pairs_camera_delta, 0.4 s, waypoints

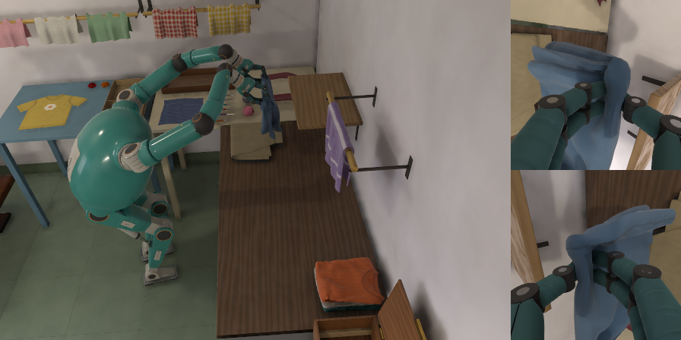R 41 -328 1978, 74 46 49, -66 61 44, 4, tips 0 -20 145, 12 1 145, -12 0 146. L 32 -444 2109, 73 48 48, 67 -60 -43, 4, tips 0 27 144, 12 6 144, -12 6 144. Base. Camera 2170, -5 -74 -67

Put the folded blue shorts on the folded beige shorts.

R: position x=+21 y=+14 z=+15 rotation rx=+0.1 ry=+0.8 rz=-0.6 grip=-4 thumb thumb_x=+0 thumb_y=+20 thumb_z=-9 index index_x=+0 index_y=-14 index_z=-7 middle middle_x=+0 middle_y=-16 middle_z=-9 | L: position x=+22 y=+14 z=+15 rotation rx=-0.1 ry=+1.0 rz=-1.0 grip=-4 thumb thumb_x=+0 thumb_y=-18 thumb_z=-6 index index_x=+0 index_y=+10 index_z=-6 middle middle_x=+0 middle_y=+9 middle_z=-5 | base forward=+0 left=+0 turn_left=+0.0
